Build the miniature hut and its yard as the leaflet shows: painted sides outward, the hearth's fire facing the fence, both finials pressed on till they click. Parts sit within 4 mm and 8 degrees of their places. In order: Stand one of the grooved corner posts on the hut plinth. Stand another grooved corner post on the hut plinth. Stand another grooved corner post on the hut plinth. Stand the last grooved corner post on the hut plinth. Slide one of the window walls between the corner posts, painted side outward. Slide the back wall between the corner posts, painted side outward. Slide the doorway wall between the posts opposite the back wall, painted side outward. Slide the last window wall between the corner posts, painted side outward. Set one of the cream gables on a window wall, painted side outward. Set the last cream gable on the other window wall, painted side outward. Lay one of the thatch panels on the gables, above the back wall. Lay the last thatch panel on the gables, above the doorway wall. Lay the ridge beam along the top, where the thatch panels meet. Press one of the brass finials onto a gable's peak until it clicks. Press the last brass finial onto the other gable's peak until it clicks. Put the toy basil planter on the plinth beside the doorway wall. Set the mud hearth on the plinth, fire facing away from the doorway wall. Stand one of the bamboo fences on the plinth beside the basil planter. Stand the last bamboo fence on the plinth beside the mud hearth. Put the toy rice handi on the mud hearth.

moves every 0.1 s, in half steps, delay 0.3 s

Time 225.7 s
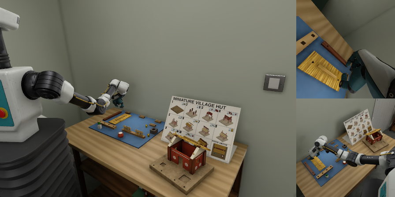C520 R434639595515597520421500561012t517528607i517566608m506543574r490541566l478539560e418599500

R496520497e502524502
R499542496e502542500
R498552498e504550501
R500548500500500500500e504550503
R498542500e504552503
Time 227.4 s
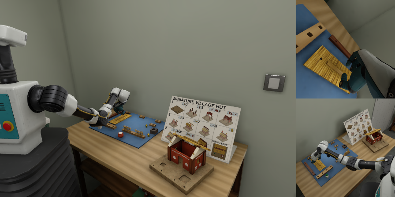C520 R435655595515597520421500561012t517528607i517566608m506543574r490541566l478539560e418618500

R498502498
hold
hold
hold
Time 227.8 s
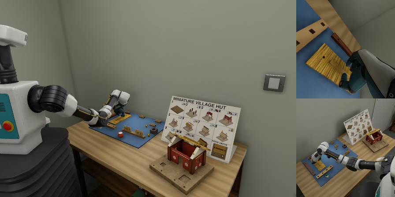C520 R435659595516596521421500561012t517528607i517566608m506543574r490541566l478539560e418619500

R498508498
R498518498498500500500
R496524497
R498518498
R498508498
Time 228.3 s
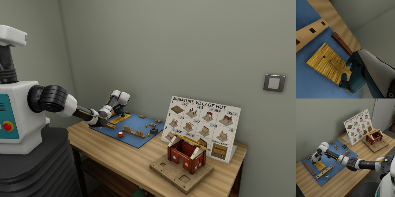C520 R435660595516596521421500561012t517528607i517566608m506543574r490541566l478539560e418619500

R498500498
R498498498
hold
hold
